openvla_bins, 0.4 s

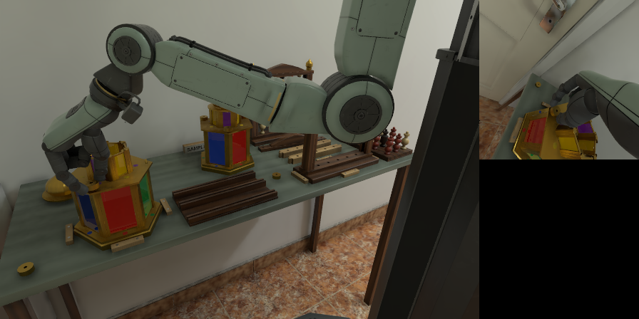R -281 39 543, -4 79 61, -97 10 -20, 0, tips 5 43 148, 36 66 149, 8 52 85, -13 50 75. Base. Camera 423, -1 -90 -43

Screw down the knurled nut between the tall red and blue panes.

128 128 128 128 128 128 0 131 126 129 125 129 128 128 128 128 128 128 128 128 128 128
